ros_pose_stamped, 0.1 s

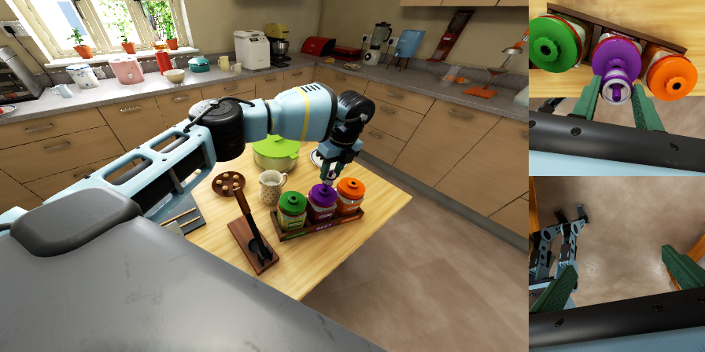R 285 -460 351, -23 0 -97, 0 -100 0, 110. L 572 28 239, -1 -1 -100, 72 -69 0, 40. Base. Head 26 44. Camera 118 36 622, 65 32 -70, 44 -90 0
right_pose: {position: {x: 0.2852, y: -0.4600, z: 0.3512}, orientation: {x: 0.993, y: 0.001, z: -0.115, w: 0.001}}
right_gripper: {position: 0.1100}
left_pose: {position: {x: 0.5715, y: 0.0277, z: 0.2389}, orientation: {x: 0.920, y: 0.393, z: -0.005, w: 0.002}}
left_gripper: {position: 0.0397}
base: {forward: 0.0000, left: 0.0000, turn_left: 0.000}
head: {pan: 0.456, tilt: 0.769}

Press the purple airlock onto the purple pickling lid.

left_pose: {position: {x: 0.5715, y: 0.0276, z: 0.2388}, orientation: {x: 0.920, y: 0.393, z: -0.005, w: 0.003}}
left_gripper: {position: 0.0287}
base: {forward: -0.0002, left: 0.0001, turn_left: 0.000}
